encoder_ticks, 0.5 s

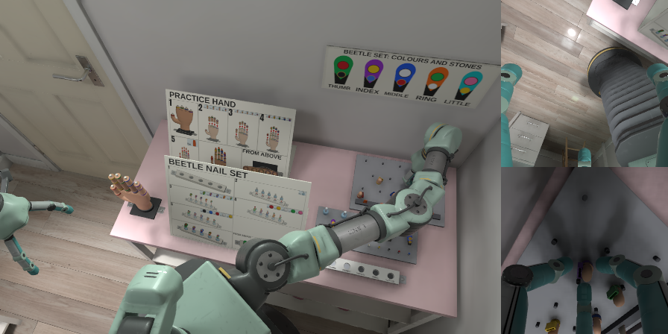R joints 118 119 -113 44 -130 98 -51, -22 -822 28, 0 0 -100, -65 76 0, 30, tips 0 -23 146, 20 11 146, -19 11 146. L joints 121 26 -90 96 -104 125 -62, 441 98 398, 0 0 -100, 0 -100 0, 142, tips 0 82 147, 71 -41 147, -71 -41 147. Torso joints 368. Base. Camera -131 -108 1149, 41 -28 -87, -68 -73 -8
3390,3397,757,2552,569,3165,1466,30,0,-23,146,20,11,146,-19,11,146,3428,2347,1024,3137,861,3472,1347,142,0,82,147,71,-41,147,-71,-41,147,368,0,0,2048

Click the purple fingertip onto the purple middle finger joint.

3390,3396,757,2552,569,3164,1466,20,0,-18,146,16,9,146,-16,9,146,3428,2347,1024,3137,861,3472,1347,142,0,82,147,71,-41,147,-71,-41,147,368,0,0,2048
